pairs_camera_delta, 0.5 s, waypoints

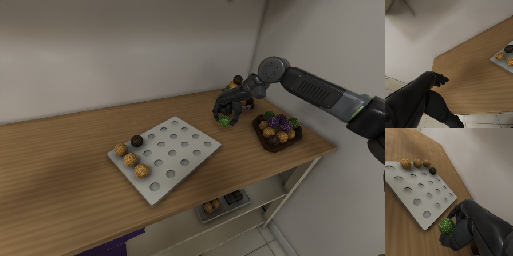R 116 -29 589, -4 77 64, -91 -29 30, 26, tips 15 17 124, 16 71 125, 6 45 63, -10 41 57, -22 40 52. L -346 93 202, -3 77 63, 68 48 -55, 96, tips 15 12 123, 21 -106 124, 4 -106 125, -13 -107 122, -28 -104 102. Base. Head -15 33. Camera 453, 3 -77 -63

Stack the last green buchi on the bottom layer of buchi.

R: position x=+132 y=-4 z=-6 rotation rx=-0.3 ry=+2.7 rz=+2.0 grip=-15 thumb thumb_x=+1 thumb_y=+8 thumb_z=-1 index index_x=+1 index_y=-8 index_z=-2 middle middle_x=+0 middle_y=+0 middle_z=+0 ring ring_x=+0 ring_y=+0 ring_z=+0 little little_x=+0 little_y=+0 little_z=-1 | L: position x=+0 y=+1 z=+0 | base forward=+0 left=+0 turn_left=+0.0 | head pan=-0.1 tilt=+0.0
